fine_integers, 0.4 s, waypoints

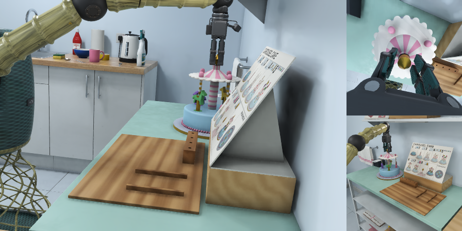R 949 -15 1118, 2 0 -100, -2 -100 0, 44. Base. Camera 852 -1409 1244, -4 97 -25, 100 6 8
94947,-1504,111824,31412,-382,280,4447,0,0,0

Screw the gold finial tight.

95176,-1540,111654,30603,7043,-40,4448,8,0,2
